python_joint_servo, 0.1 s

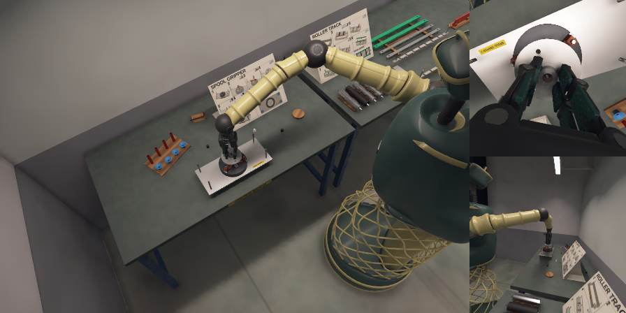R joints 107 -2 61 69 -63 -70 -50, 819 218 1005, 1 -1 -100, 93 37 0, 27. Torso joints 702. Base. Camera 266 916 2289, 34 -44 -83, -88 -47 -11
arm.servo_j([1.863, -0.042, 1.064, 1.198, -1.092, -1.230, -0.872])
arm.gripper.move(0.027)
torso.move(0.702)
base.move(0.000, 0.000, 0.000)

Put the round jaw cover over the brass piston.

arm.servo_j([1.857, -0.043, 1.056, 1.198, -1.094, -1.221, -0.867])
arm.gripper.move(0.000)
